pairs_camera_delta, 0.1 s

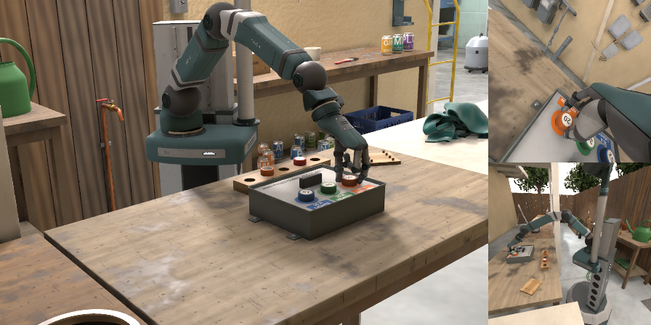R 232 33 1310, 2 96 29, 60 22 -77, 10, tips 1 30 124, 27 64 125, 7 45 69. Base. Camera 511, -3 -95 -30

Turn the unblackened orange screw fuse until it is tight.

position x=-1 y=+0 z=-1 rotation rx=+0.1 ry=+0.1 rz=+0.0 grip=-10 thumb thumb_x=+16 thumb_y=+8 thumb_z=-2 index index_x=-9 index_y=-8 index_z=-3 middle middle_x=+0 middle_y=+0 middle_z=-1
